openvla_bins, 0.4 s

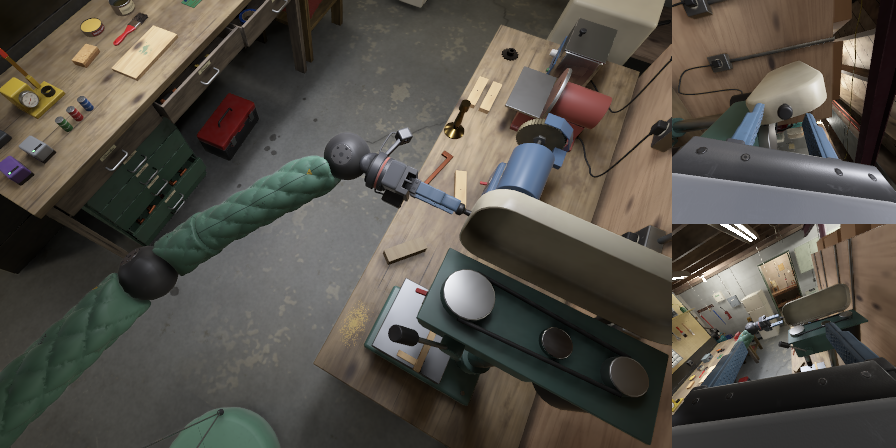R 37 396 257, 43 -80 42, 89 45 -5, 110. L 201 -33 643, 87 45 -21, -21 -4 -98, 55. Camera 1204, -2 -40 -92

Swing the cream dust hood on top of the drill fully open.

128 128 128 128 128 128 255 81 104 139 128 128 128 208
